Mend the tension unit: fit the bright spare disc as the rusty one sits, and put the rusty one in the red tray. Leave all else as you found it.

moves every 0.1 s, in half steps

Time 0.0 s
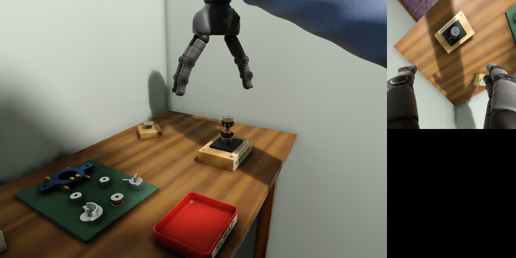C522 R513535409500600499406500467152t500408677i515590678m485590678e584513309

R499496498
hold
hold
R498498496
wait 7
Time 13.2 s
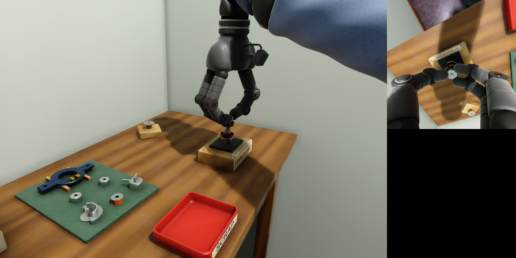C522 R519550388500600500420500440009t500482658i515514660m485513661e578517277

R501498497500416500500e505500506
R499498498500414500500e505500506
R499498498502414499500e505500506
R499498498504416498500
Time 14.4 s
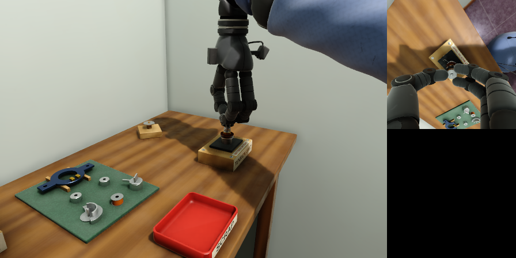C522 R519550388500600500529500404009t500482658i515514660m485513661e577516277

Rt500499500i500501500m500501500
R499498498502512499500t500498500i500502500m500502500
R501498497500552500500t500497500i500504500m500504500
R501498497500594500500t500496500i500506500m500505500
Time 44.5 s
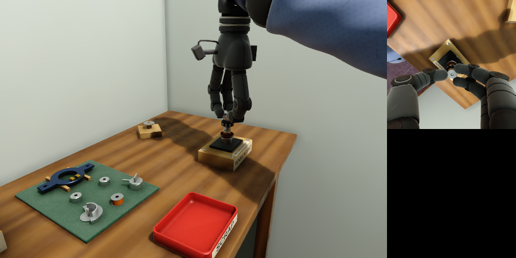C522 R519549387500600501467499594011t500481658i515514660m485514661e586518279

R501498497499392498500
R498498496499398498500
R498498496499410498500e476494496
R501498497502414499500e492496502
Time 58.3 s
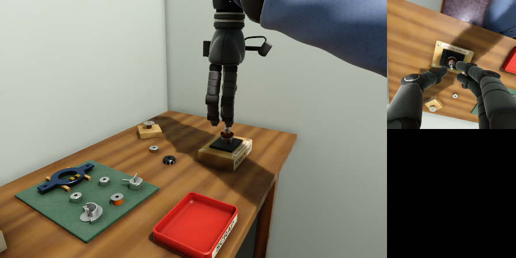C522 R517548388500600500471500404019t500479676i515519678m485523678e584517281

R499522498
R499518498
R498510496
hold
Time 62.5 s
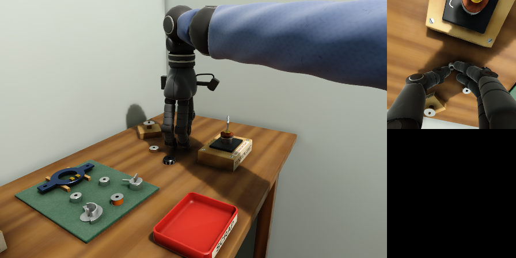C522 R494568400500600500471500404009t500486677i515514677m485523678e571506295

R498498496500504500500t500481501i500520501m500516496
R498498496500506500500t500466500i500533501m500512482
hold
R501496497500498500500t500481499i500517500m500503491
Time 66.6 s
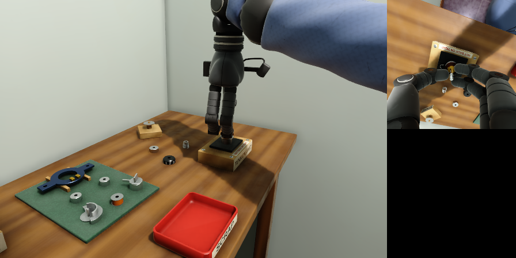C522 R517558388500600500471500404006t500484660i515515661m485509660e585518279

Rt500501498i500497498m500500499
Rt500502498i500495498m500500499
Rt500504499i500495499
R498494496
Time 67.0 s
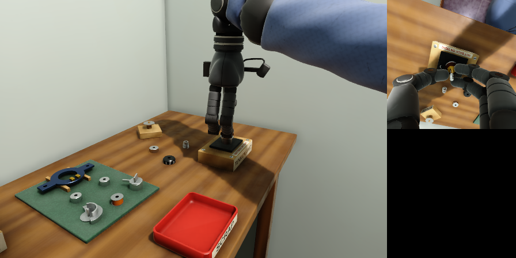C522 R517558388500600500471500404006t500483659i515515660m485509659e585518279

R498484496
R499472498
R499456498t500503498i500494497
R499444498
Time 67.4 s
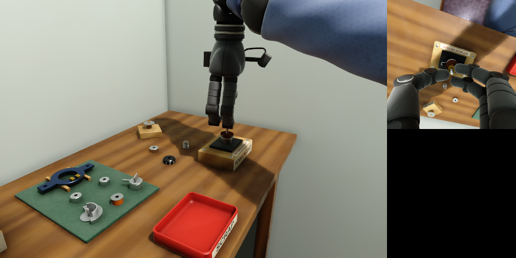C522 R517551388500600500471500404005t500484659i515515661m485509659e584517280

R498438496
R497440499
R495452509
R491468522500502500500
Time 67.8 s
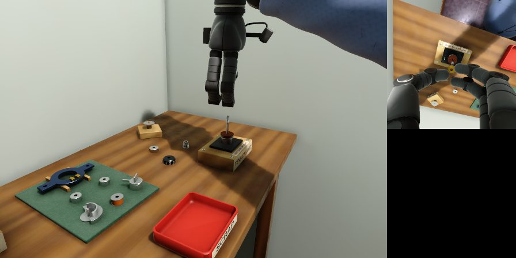C522 R517540390500600500471500404005t500484659i515515661m485509659e582516282

R481496543500504500500
R473524560500506500500
R470546570500508500500
R468562571502508499500
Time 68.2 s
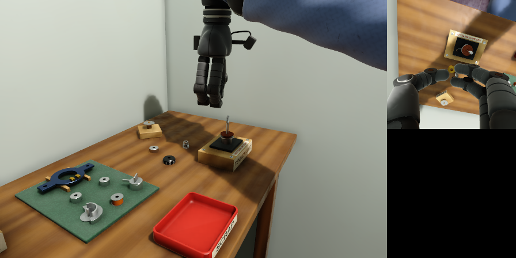C522 R511547403500600499467499406005t500484659i515515661m485509659e578510292

R469570569502506499500
R473574564503506501500
R477572553504506503500
R482568540504504503500
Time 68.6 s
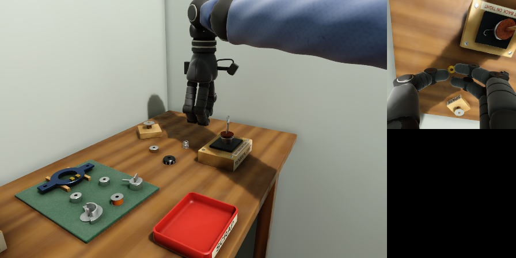C522 R506563416500600499463499407005t500484659i515515661m485509659e574502303

R488552521503502501500
R495540507503502501500
R498526501
R501518497
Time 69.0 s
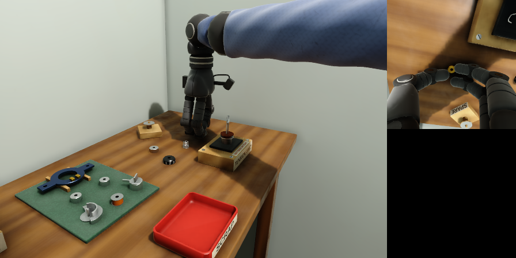C522 R505571418500600499462499408005t500484659i515515661m485509659e573500307

R501508497
R498502496
hold
hold
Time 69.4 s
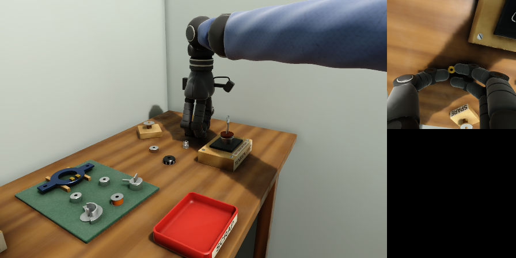C522 R505572418500600500462500408005t500484659i515515661m485509659e573500306

R499500498500504500500t500502499i500496498
R499500498500506500500t500501500i500498500
R499498498t500499500i500501500m500501500
R501494497500498500500t500498500i500503500m500503500
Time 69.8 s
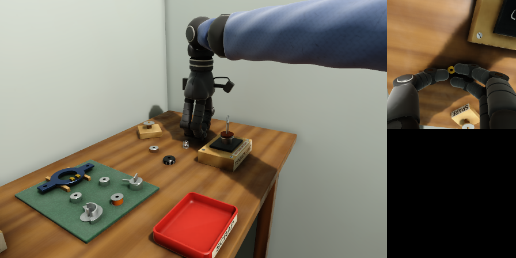C522 R505573418500600500459500409006t500483659i515515661m485509659e573500306

R501484497500496500500t500496500i500504500m500504500
R500470496502496499500t500493500i500508500m500511501
R501448493t500486500i500514500m500518501
R506432484500498500500t500489499i500511499
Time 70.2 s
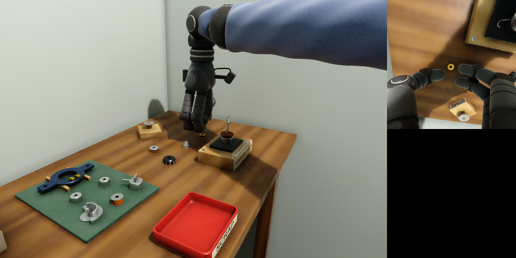C522 R505567418500600500462501408023t500475659i515523661m485519660e574501305

R516422463500496500500t500494499m500510500
R526424443500494500500t500498500
R531430431499494498500e523532456
R533442426497494499500e526532456
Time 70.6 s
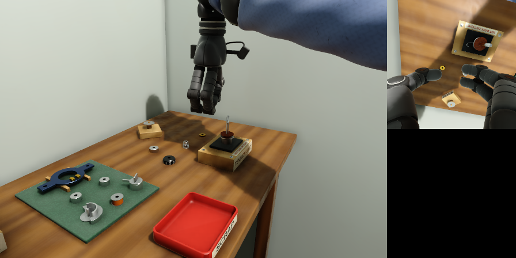C522 R511549406499600501465501406038t500468659i515530660m485529660e577508296

R533474422497492499500e526534449
R535508421499492498500t500501500
R530538430498494496500
R525554441496494497500
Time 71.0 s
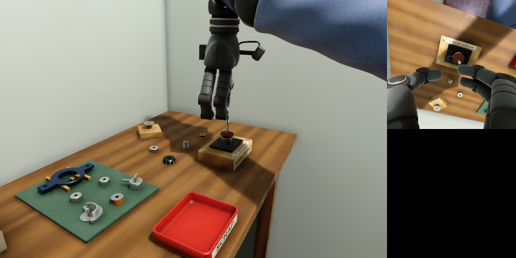C522 R514551392500600502470501405032t500469659i515519653m485529660e583515284

R531558458i500509505
R535554472i500514508
R514520491i500506503
Ri500501501
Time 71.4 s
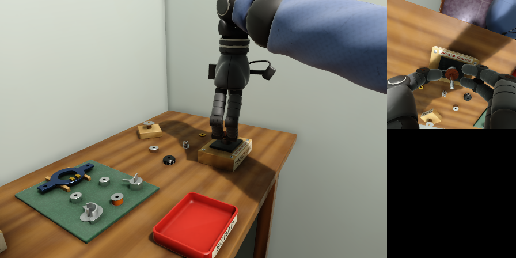C522 R520559388500600500471500404038t500469659i515530660m485529660e587519278

hold
hold
hold
hold
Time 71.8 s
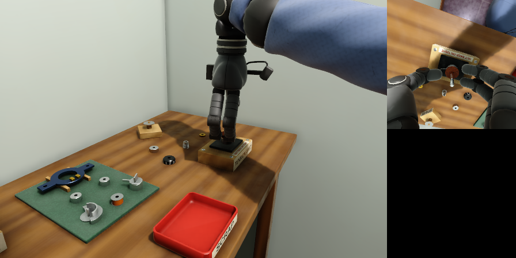C522 R519559388500600500471500404038t500469659i515530660m485529660e587518279

Rt500505500i500495500m500495500
hold
Rt500505500i500495500m500495500
Ri500495500m500495500
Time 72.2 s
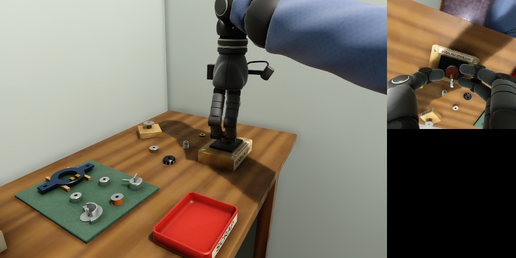C522 R519559388500600500471500404027t500474659i515525660m485524660e587518279

Rt500502500i500495500m500495500
Rt500502500i500495500m500495501
Rt500503499i500495500m500495500
Rt500504500i500495500m500495500
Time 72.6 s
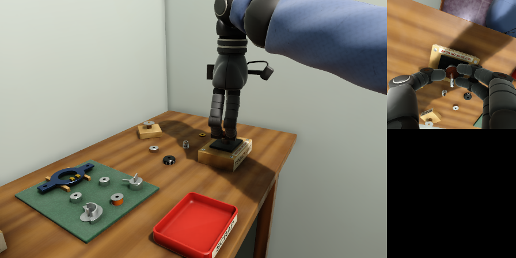C522 R519559388500600500471500404019t500477659i515519660m485518660e587518279

Rt500504500i500495500m500495500
Rt500504500i500495500m500495500
Rt500500499i500499499m500499499
Rt500502498i500498498m500498498
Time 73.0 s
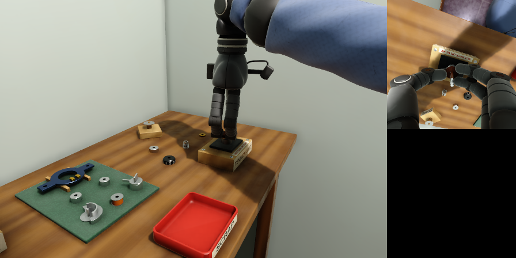C522 R519559388500600500471500404015t500478659i515517661m485516661e587518279

R499494498
R499480498t500504499i500496499m500497499
R499462498
R499446498
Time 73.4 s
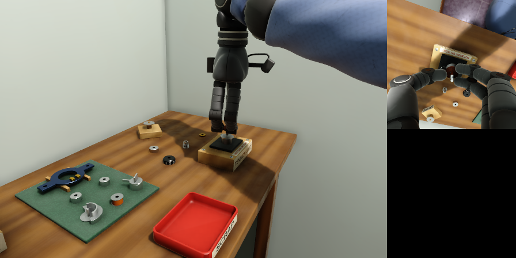C522 R519554388500600500471500404015t500479659i515517661m485516661e586518279

R498438496
R498438496
R498444492500500500500
R495452485503502501500
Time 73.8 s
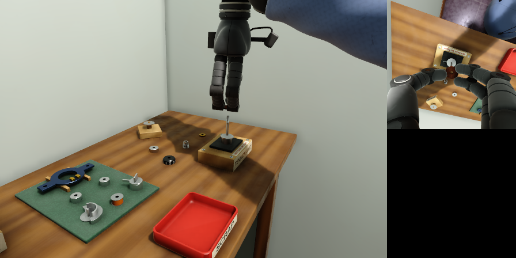C522 R519542387500600500471500404015t500479659i515517661m485516661e584517281

R490470465503504501500
R483492442503506501500
R476514418501508502500e517520454
R471522405498508501500e522522449
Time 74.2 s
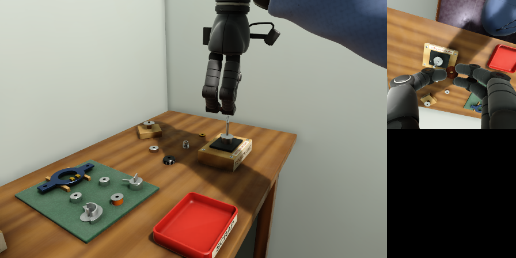C522 R516541377499600502467502406015t500479659i515517661m485516661e587520274

R469526399497510499500e520520446
R468528398497510499500e518518447
R469528399497510499500
R471528399497510499500
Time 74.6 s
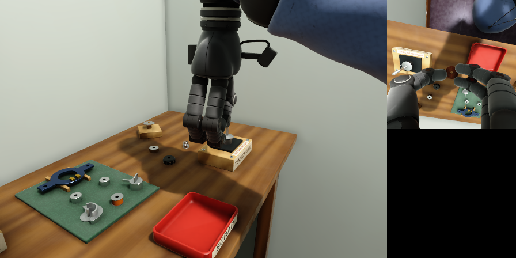C522 R509548352500600501460501409015t500479659i515517661m485516661e592524262

R471526399497510499500
R468526398497510499500
R471528408498510501500
R476534423498508501500
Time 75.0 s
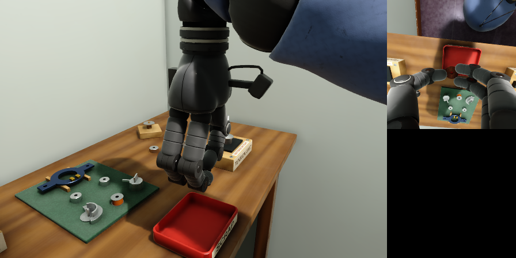C522 R503553334501600501454501411015t500479659i515517661m485516661e598527253

R484534450
R492532475498502501500
R496522491
R497510495
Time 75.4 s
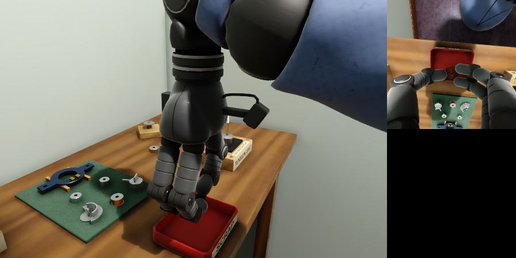C522 R501561328500600500452500413015t500479659i515517661m485516661e600528249

hold
hold
hold
R501508497
R503520496
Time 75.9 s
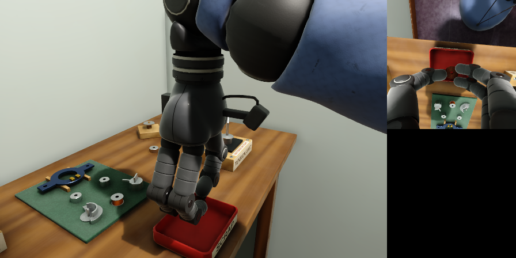C522 R501561327500600500452500412015t500479659i515517661m485516661e600528248

R505528496
R503530496
R501524497
R499516498
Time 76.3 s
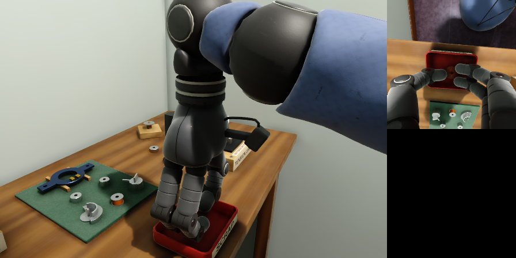C522 R502567327500600500452500412015t500479659i515517661m485516661e601528246

R499508498
hold
hold
hold
R499496498500504500500t500502499i500498499m500498499
